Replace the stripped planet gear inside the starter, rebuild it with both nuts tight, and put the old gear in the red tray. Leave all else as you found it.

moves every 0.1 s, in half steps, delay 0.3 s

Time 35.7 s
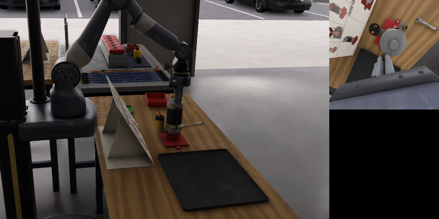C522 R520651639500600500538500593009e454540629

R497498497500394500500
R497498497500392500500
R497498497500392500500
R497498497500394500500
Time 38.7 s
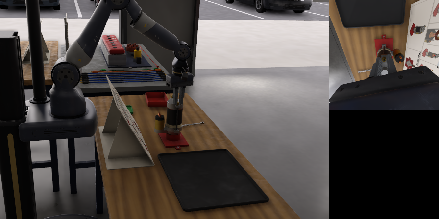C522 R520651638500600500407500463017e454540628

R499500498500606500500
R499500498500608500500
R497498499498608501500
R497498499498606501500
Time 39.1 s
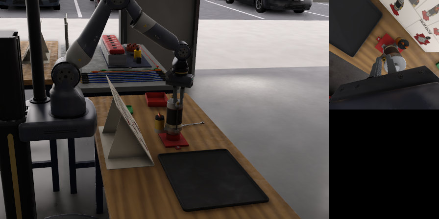C522 R520651639500600500409500541017e454540628

R498498501500604500500
R499500498500604500500
R499500498500606500500
R499498498500608500500
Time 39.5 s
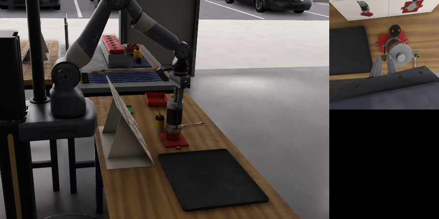C522 R520651639500600499467501594017e454540629

R497498499500608500500
R497498499500606500500
R498500501498606501500
R500500500498606501500
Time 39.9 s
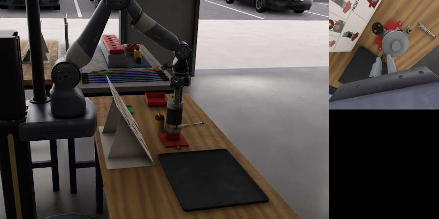C522 R520651639500600500545500589017e454540628

R499500498500606500500
R499498498499608498500
R497498499499606498500
R497498499500598500500
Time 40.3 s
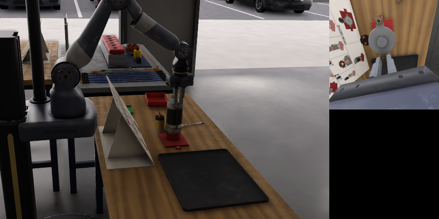C522 R520651639499600500595501530017e455541629

R499498498500564500500
hold
hold
hold
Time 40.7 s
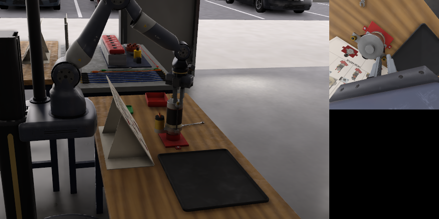C522 R520651639500600500592500462017e454540628

R497500499500500500483
hold
hold
hold
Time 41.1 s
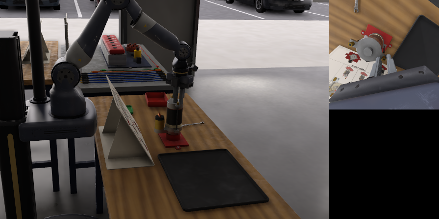C522 R520651639500600500584500445017e454540628

R500498500500476500500
R500498500500432500500
R500498500500404500500
R498498501502394499500
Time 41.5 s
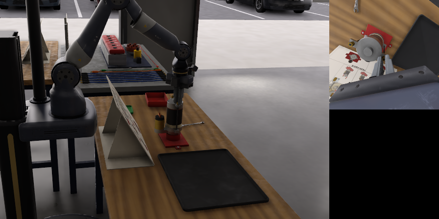C522 R520651639500600500585500447009e454540628

R498498501503392501500
R497498499501394502500
R497498499500394500500
R497498499502396499500
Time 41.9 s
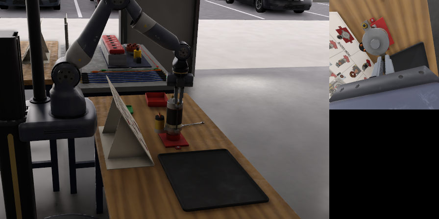C522 R520651639500600500599500515009e454540628

R497498499503394501500
R496498500501394502500
R496498500500392500500
R495498498500392500500
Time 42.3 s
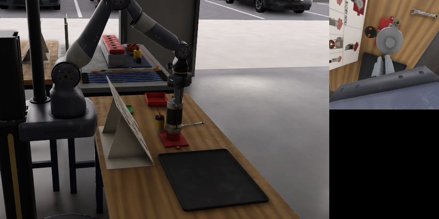C522 R520651639500600500558500582009e454540628

R497498497500394500500
R497498497500394500500
R497498497500392500500
R497498497500394500500
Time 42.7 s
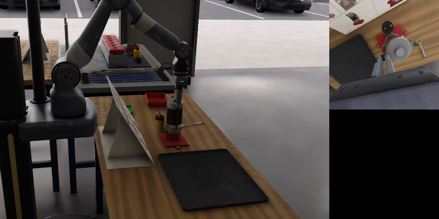C522 R520651639500600500481500598009e454540629

R497498497500396500500
R497498497500392500500
R496498495500394500500
R498498495500394500500
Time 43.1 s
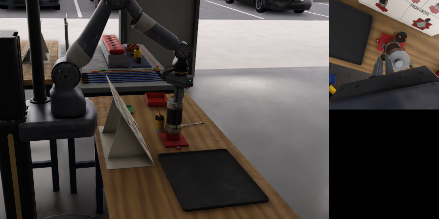C522 R520651639500600500416500554009e454540629

R498498496500392500500
R498498496500394500500
R498498496500394500500
R498498496500392500500
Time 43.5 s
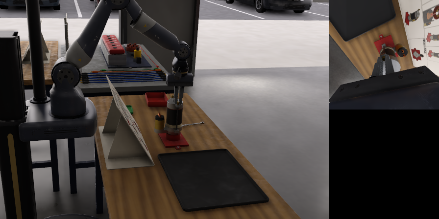C522 R520651639500600500403500477009e454540629

R500498496500392500500
R500498496502396499500
R500498496502418499500
R501498497500460500500
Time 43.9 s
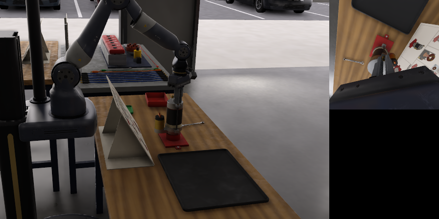C522 R520651639500600500449500414009e454540629

R501498497499490498510
R501498497499500498508
hold
R497500499
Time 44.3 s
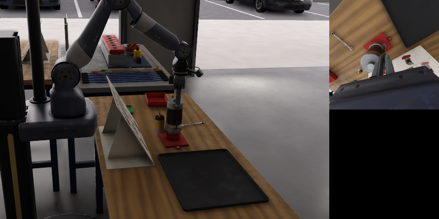C522 R520651639499600500495500400010e454540628

hold
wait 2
R499498498500544500500
R499498498500588500500
R500500500500604500500
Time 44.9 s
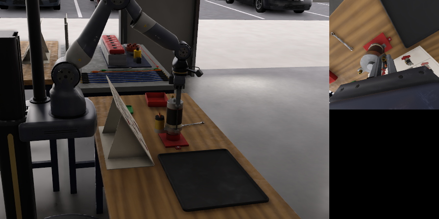C522 R520651639500600500494500400017e454540628

R498500501500608500500
R497498499498608501500
R499498498498606501500
R499500498500606500500
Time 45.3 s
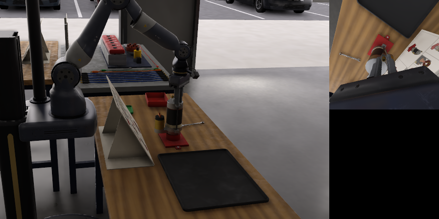C522 R520651639500600500445500416017e454540628

R497500499500606500500
R497498499500606500500
R500498500498606501500
R499498498498606501500
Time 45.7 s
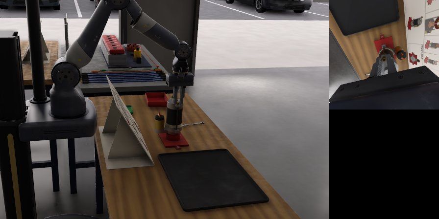C522 R520651639500600500404500472017e454540628

R497500499500606500500
R497500499500606500500
R499498498500606500500
R499498498498606501500
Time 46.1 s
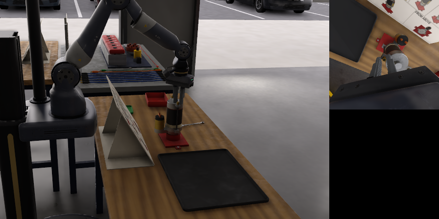C522 R520651639500600500419500559017e454540629

R497498499498606501500
R498500501500606500500
R500500500499606498500
R499498498500606500500
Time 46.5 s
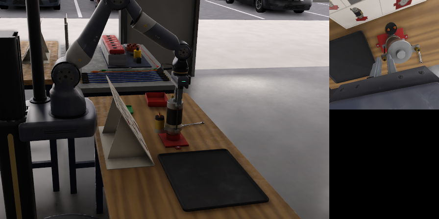C522 R520651638500600500486500599017e454540628

R497498499500604500500
R499498498500606500500
R499500498498608501500
R497500499498606501500
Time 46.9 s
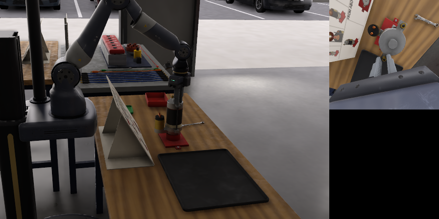C522 R520651639500600500562500578017e454540628

R498498501500604500500
R500498500499604498500
R499500498499600498500
R497500499500562500500
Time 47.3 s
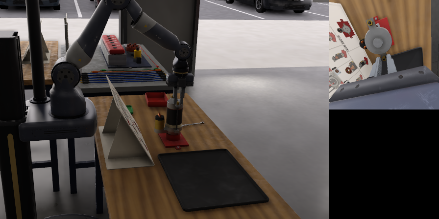C522 R520651639499600500600501509017e455540628

R497498499500524500500
hold
hold
R499498498500498500483
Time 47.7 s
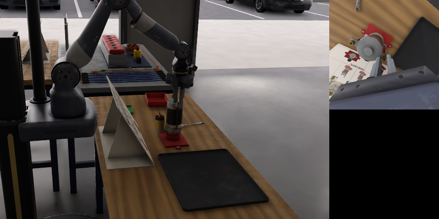C522 R520651639500600500585500447017e454540628

hold
hold
hold
R499500498500492500500
